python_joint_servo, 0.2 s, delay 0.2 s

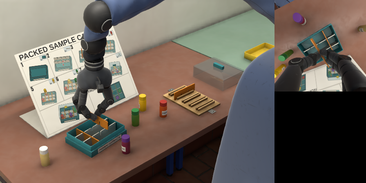R joints 113 -7 -104 95 -71 17 116, 632 299 98, 7 2 -100, 23 97 4, 4, tips 0 -8 176, 15 7 176, -15 29 178. Torso joints 550. Camera -566 768 916, 77 -40 -50, -47 -88 -2
arm.servo_j([1.979, -0.130, -1.814, 1.657, -1.237, 0.297, 2.032])
arm.gripper.move(0.004)
arm.move_thumb(0.000, -0.008, 0.176)
arm.move_index(0.015, 0.007, 0.176)
arm.move_middle(-0.015, 0.029, 0.178)
torso.move(0.550)

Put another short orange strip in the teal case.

arm.servo_j([1.968, -0.137, -1.813, 1.657, -1.234, 0.275, 2.066])
arm.gripper.move(0.000)
arm.move_thumb(0.000, -0.003, 0.173)
arm.move_index(0.015, -0.003, 0.172)
arm.move_middle(-0.015, 0.028, 0.178)
